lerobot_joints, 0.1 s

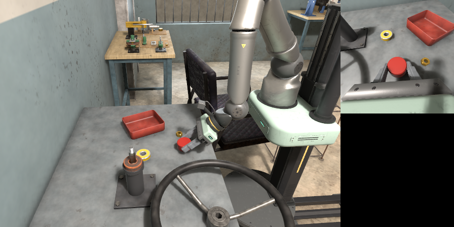R joints -26 37 14 138 -129 49 -14, 460 191 33, 73 -7 -68, -9 -100 1, 50. Torso joints 485. Base. Camera 566 852 589, -6 -84 -54, -100 8 0
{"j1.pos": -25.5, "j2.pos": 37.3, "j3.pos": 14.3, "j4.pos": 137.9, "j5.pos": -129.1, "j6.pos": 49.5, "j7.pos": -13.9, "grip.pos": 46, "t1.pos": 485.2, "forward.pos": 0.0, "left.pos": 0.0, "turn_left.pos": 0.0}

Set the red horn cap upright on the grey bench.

{"j1.pos": -27.5, "j2.pos": 40.8, "j3.pos": 14.0, "j4.pos": 138.9, "j5.pos": -131.9, "j6.pos": 58.9, "j7.pos": -8.9, "grip.pos": 36, "t1.pos": 485.2, "forward.pos": -0.2, "left.pos": 0.0, "turn_left.pos": 0.0}
